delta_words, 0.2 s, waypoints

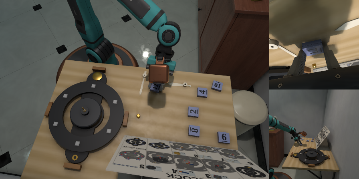R 71 723 405, -19 82 -54, 94 0 -34, 39. Base. Camera 741, -2 88 47, 100 3 0

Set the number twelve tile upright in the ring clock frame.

R left 8 up 17 near 7 tipaway 0 close 10 B500500500
